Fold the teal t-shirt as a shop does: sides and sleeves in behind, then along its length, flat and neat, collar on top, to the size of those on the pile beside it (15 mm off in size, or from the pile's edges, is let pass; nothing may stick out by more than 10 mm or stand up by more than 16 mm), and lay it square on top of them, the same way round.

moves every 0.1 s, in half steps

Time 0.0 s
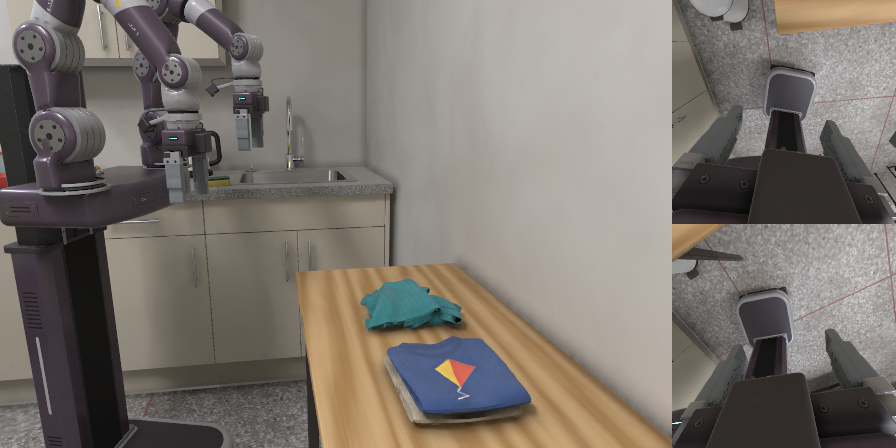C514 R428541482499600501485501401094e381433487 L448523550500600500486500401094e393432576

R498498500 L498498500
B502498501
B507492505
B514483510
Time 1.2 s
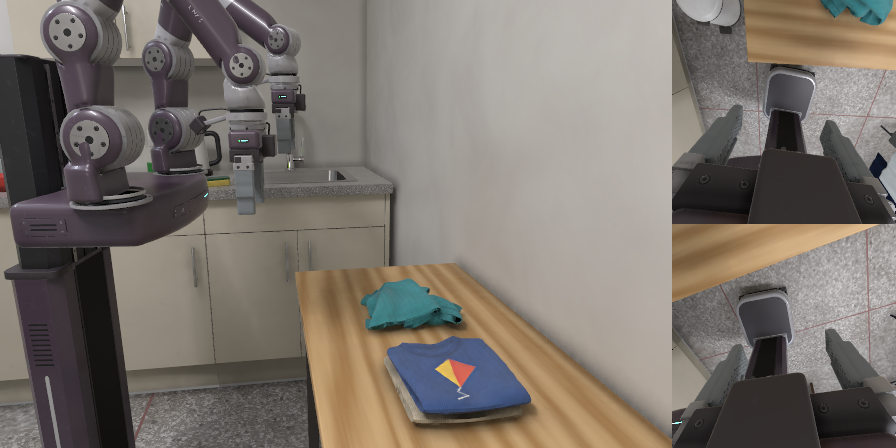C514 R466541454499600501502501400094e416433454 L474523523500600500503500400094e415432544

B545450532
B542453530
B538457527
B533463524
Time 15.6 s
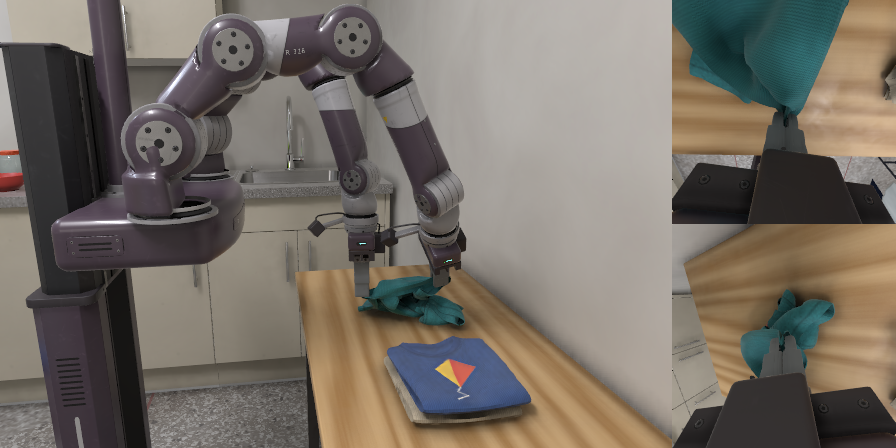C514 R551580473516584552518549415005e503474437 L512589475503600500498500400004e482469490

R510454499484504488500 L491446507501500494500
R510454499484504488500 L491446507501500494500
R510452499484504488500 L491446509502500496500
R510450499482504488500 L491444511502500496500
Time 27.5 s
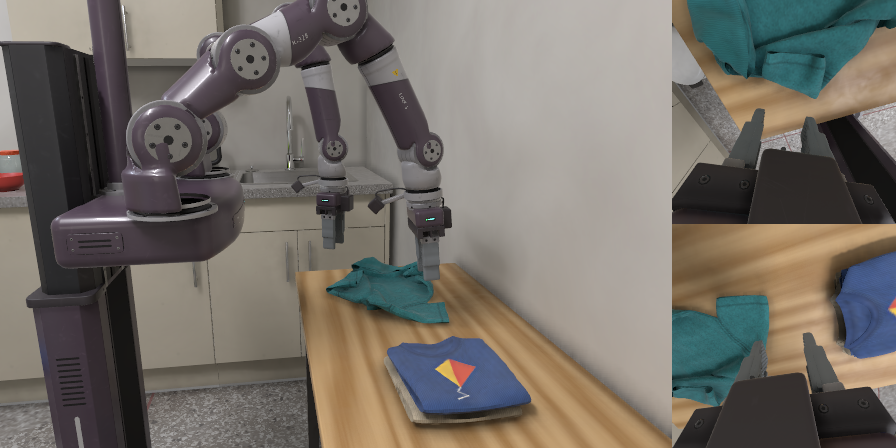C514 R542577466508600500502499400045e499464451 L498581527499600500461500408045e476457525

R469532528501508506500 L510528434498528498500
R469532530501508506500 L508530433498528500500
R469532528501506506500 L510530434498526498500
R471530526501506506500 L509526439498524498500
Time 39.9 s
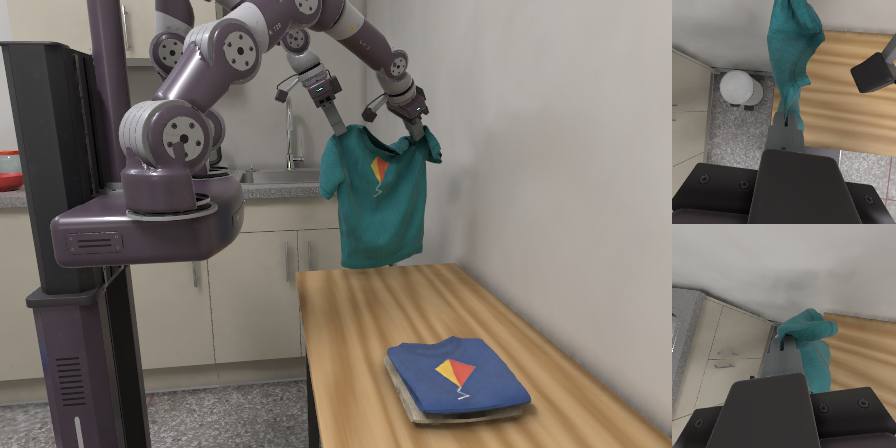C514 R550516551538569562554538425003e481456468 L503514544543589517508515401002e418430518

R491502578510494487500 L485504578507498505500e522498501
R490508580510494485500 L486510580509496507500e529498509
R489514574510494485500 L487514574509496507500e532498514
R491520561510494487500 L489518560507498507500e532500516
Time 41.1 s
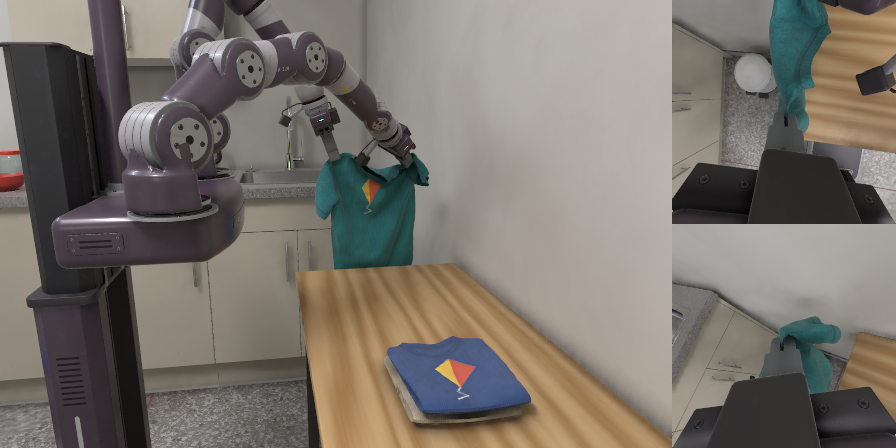C514 R548535574542556571564537433003e483477482 L499532567532593520508518402002e437432527

hold
hold
hold
hold
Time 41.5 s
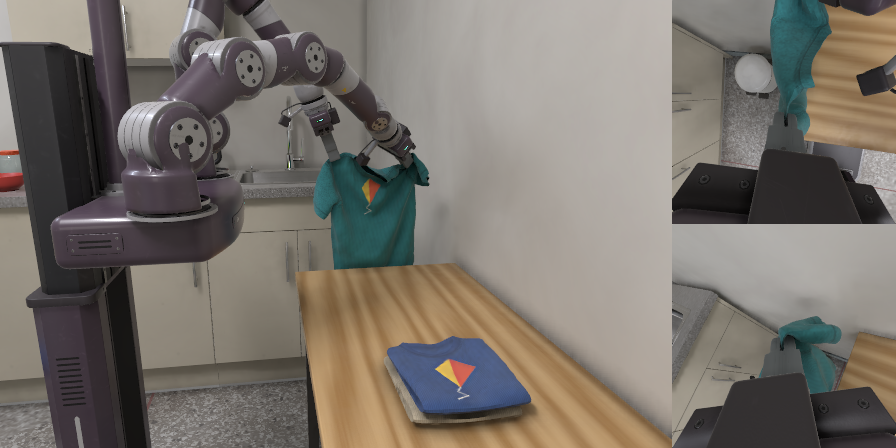C514 R547535573543556571564537433003e483477482 L499532567532593520508518402002e437432527

L500496496
R500496498 L500496496
hold
hold
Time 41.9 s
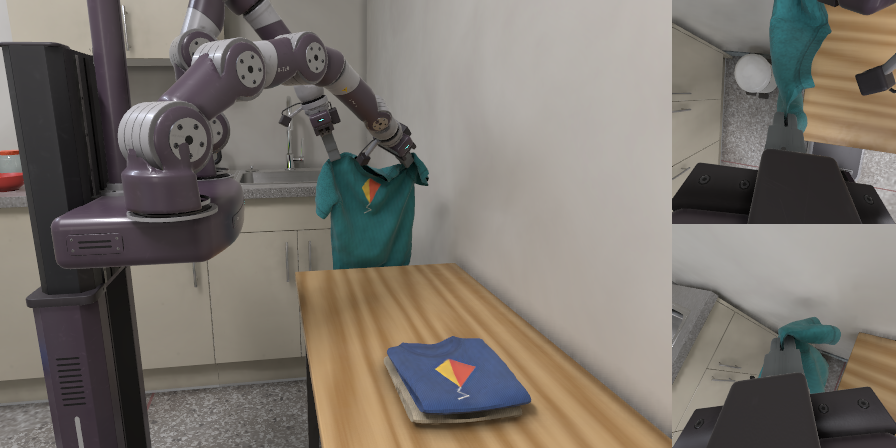C514 R548534573543556571564537433003e483477482 L499532566532593520508518402002e437432527

hold
hold
hold
R498496496
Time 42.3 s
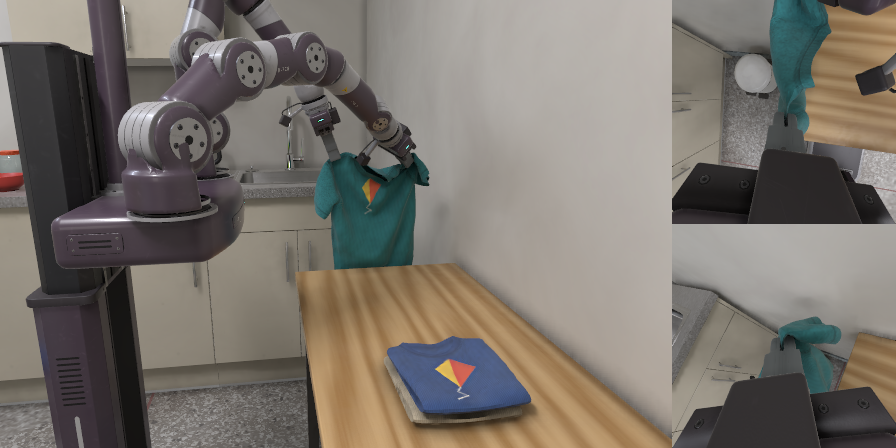C514 R548535574543556571564537433003e483477482 L499532566532593520508518402002e437432527

hold
hold
hold
R498498498
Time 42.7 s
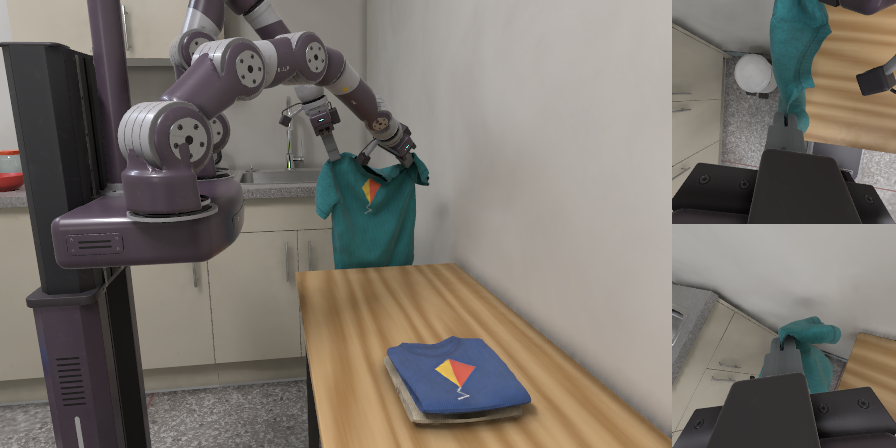C514 R548534573543556571564537433003e483477482 L499532566532593520508518402002e437432527

hold
hold
hold
hold
R499504490498500502500 L499504488500500502500
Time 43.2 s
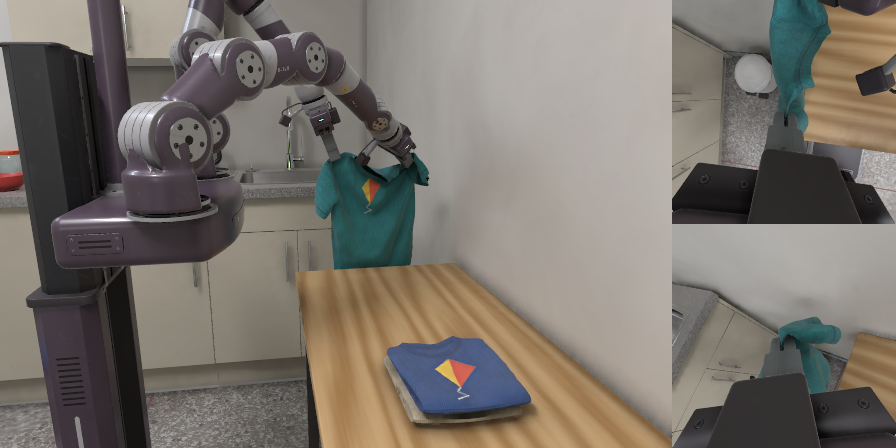C514 R548534573543556571564537433003e483477482 L499532566532593520508518402002e437432527

R502510480496500502500 L501512478498500504500
R504520467493498505500 L502522466498502504500
R505530457491498507500 L505530455497504504500
R506538449489500509500 L503538445497504506500
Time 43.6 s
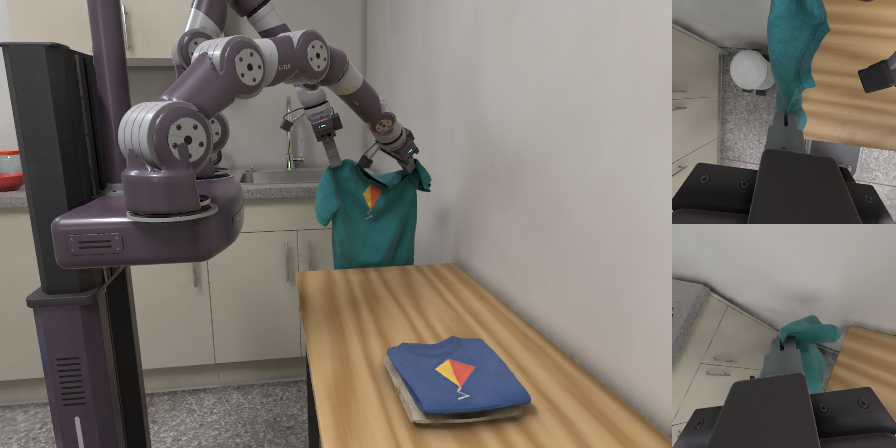C514 R549539568540560569563536431003e484476480 L500536560529594518506517402002e440432527

R507542443487500510500 L505542439497502506500
R507542441487498510500 L504544437495502507500
R507544443487498510500 L505544439495504509500
R507546443487500508500 L505546439495504509500
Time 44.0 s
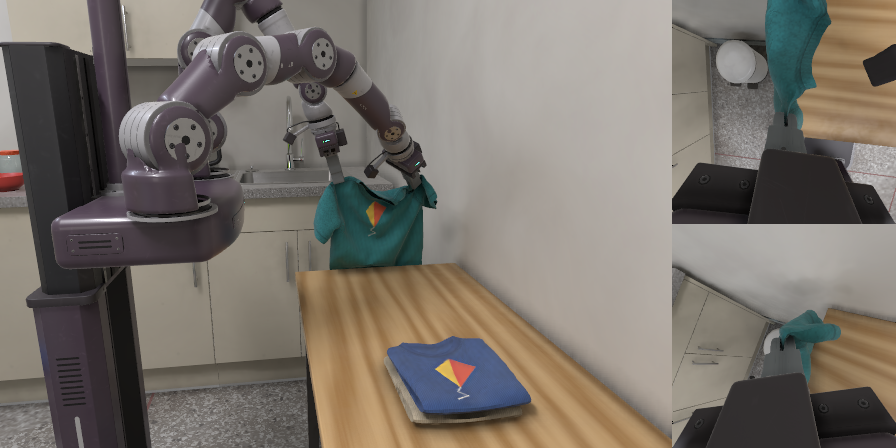C514 R551548557535569563561534429003e487476476 L501545549524596515503515401002e447435527

R505546443487498508500 L505548439495504507500
R505546445487498508500 L503550441495502505500
R505548445489498507500 L503552441495502505500
R505550445489498507500 L503552443497502504500
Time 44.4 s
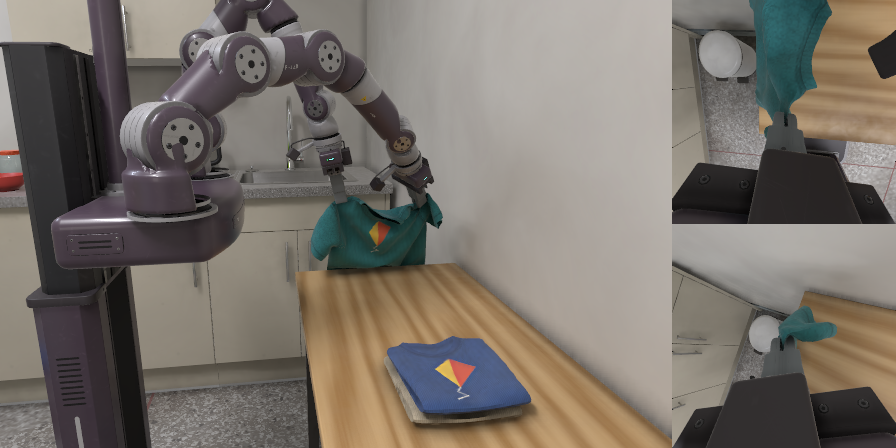C514 R552558546530576557560531427003e491478473 L503556537520597512501512401002e457440524

R506550447491498507500 L503554445497502504500
R506550447491498507500 L503554445495502505500
R506550447489498507500 L503552445495502505500
R506550447489496507500 L503552445495504505500
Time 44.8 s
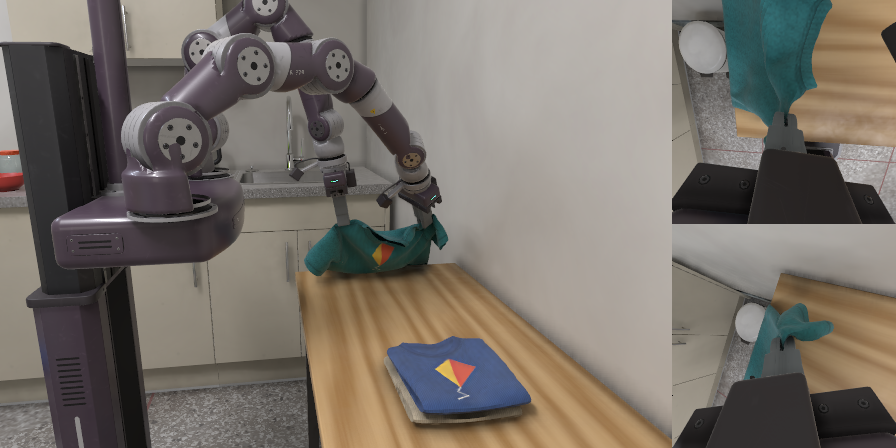C514 R554569535525582552560529426003e495482470 L504567526516598510499510401002e466448520

R506548447491498505500 L503550443495502505500
R503544445491498505500 L505548443495502505500
R505540443489498507500 L505546441497502504500
R505538441489496507500 L505542439497504504500
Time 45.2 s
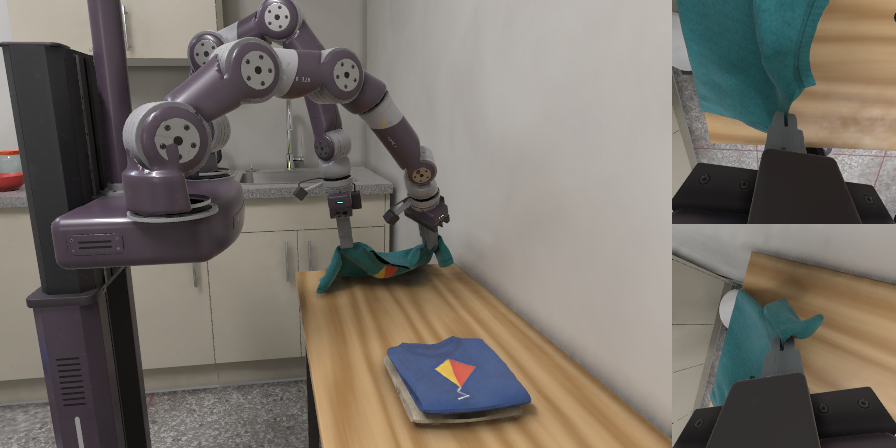C514 R556579524520586547560527425003e499486467 L506578514512599507497507400002e473456513

R507538439491496507500 L504540437495504507500
R507534439491496505500 L504540437493504507500
R507534439491496505500 L506540435495504507500
R506532437489496505500 L506536433495504507500
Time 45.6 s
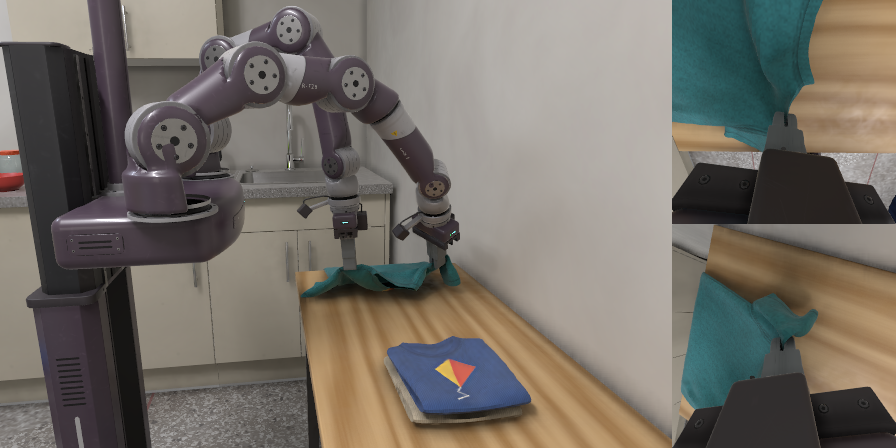C514 R558587511515590541561525425003e503490462 L508587501507600504494504400002e481463504

R506530435489496505500 L506534431495504507500
R506528435489496507500 L504532431495506507500
R506526435491498507500 L506530431495506507500
R506524433491498505500 L506526431495504507500
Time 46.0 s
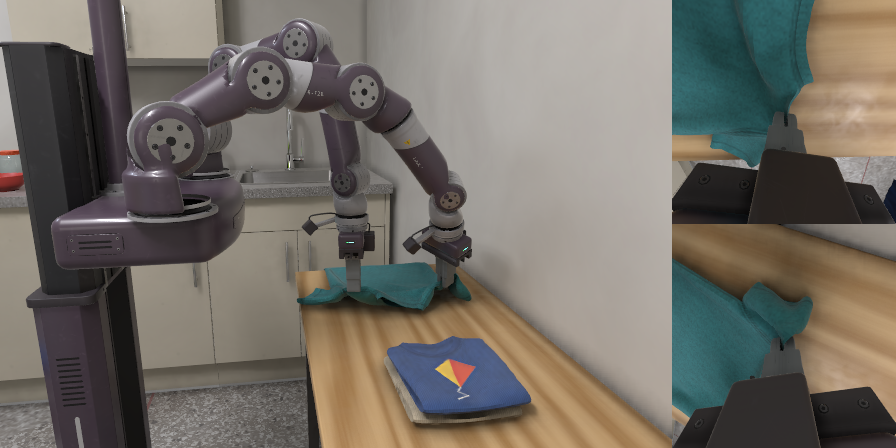C514 R559594498509593535562523425003e507493456 L509594487502600501490502401002e486470495

R506522433490498503500 L508524431
R506520431488498501500 L507520429496502500500
R506518431488500501500 L505518429
R506514437490500501500 L506514433498502500500
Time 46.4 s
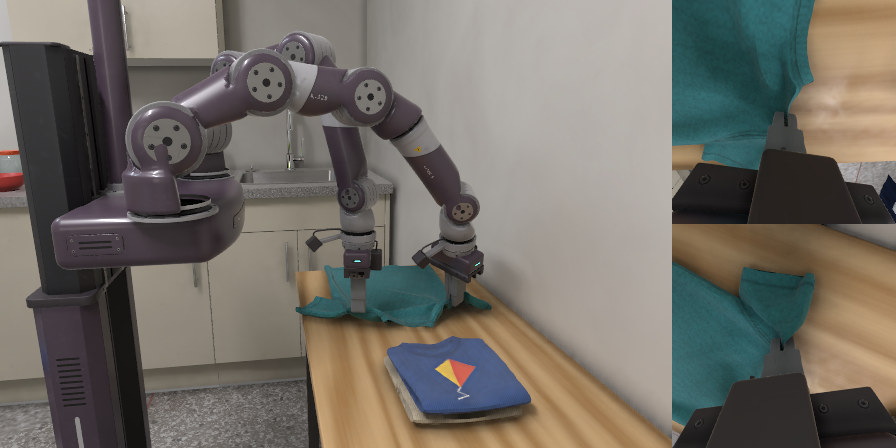C514 R561598483507596529562518424003e510495450 L511599473500600500489500401002e486477486

R505512443490500501500 L507512441
R503508455492500501500 L505508455
R501504472494500501500 L504504469
R500500486 L500500484
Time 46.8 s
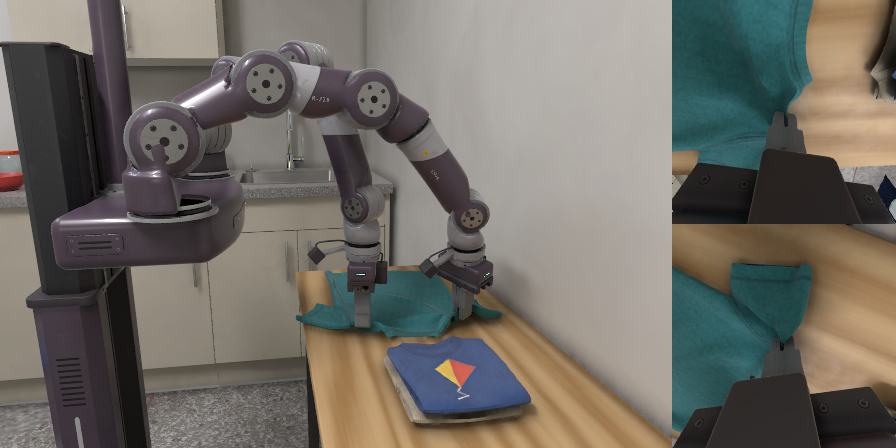C514 R562600473506597524562515423003e511496446 L512601463500600500488500401002e485481480

hold
hold
hold
L498498502500502500500
hold
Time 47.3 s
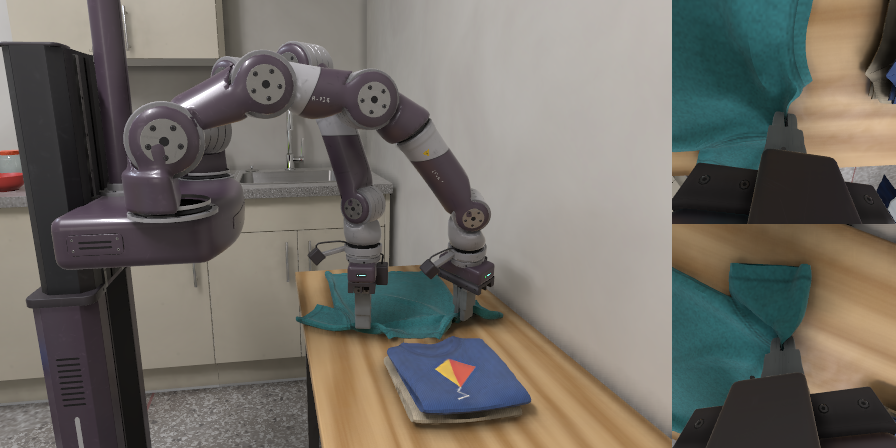C514 R563601473506597523562515423003e511496446 L512601462500600500488500401002e485482480

R497498504
hold
hold
hold
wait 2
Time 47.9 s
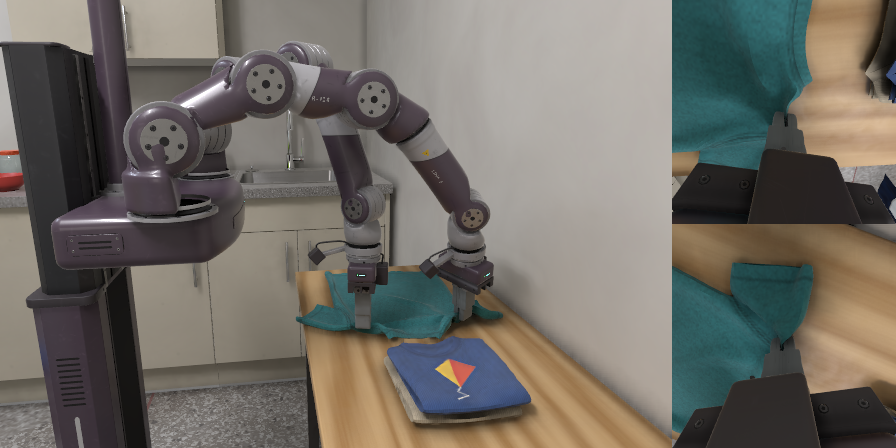C514 R562601473506597524562515423003e511496447 L513601462500600500487500401002e485482480

R498498500500500500537 L498500500500500500538
hold
hold
hold
